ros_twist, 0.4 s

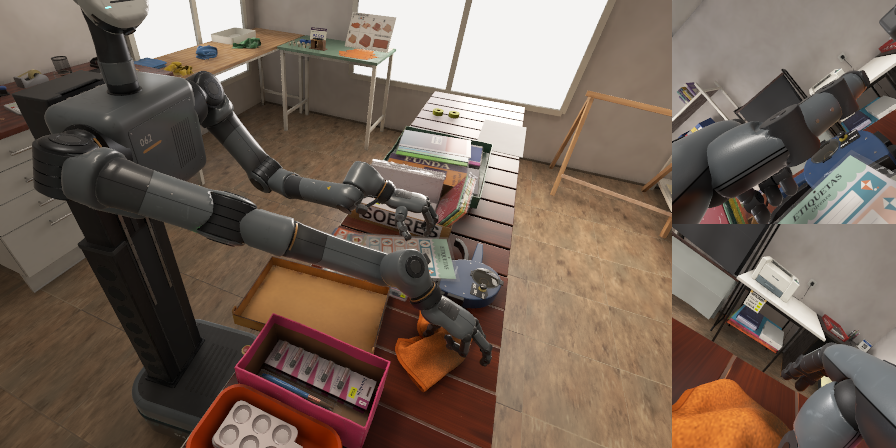R 844 -135 979, 20 -4 -98, 93 -30 20, 96, tips 17 -18 120, 29 106 123, 6 107 125, -13 40 67. L 737 143 1047, 48 0 -88, -88 0 -48, 0, tips 118 -40 51, 24 -54 121, 6 -53 120, -12 -45 120. Base. Camera 685 -645 1662, -18 76 -63, 96 27 4

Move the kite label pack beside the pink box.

right_twist: {linear: {x: -0.003, y: -0.003, z: 0.028}, angular: {x: -0.03, y: -0.06, z: 0.00}}
right_gripper: {position: 0.080}
right_thumb: {thumb_x: -0.002, thumb_y: 0.039, thumb_z: 0.005}
right_index: {index_x: -0.003, index_y: -0.042, index_z: 0.003}
right_middle: {middle_x: 0.000, middle_y: -0.029, middle_z: 0.000}
right_ring: {ring_x: 0.000, ring_y: 0.000, ring_z: 0.000}
left_twist: {linear: {x: 0.000, y: 0.000, z: 0.000}, angular: {x: 0.00, y: 0.00, z: 0.00}}
left_gripper: {position: 0.000}
left_thumb: {thumb_x: 0.000, thumb_y: 0.000, thumb_z: 0.000}
left_index: {index_x: -0.003, index_y: 0.028, index_z: -0.019}
left_middle: {middle_x: 0.000, middle_y: 0.022, middle_z: -0.021}
left_ring: {ring_x: 0.003, ring_y: 0.033, ring_z: -0.026}
cmd_vel: {linear: {x: 0.000, y: 0.000}, angular: {z: 0.000}}
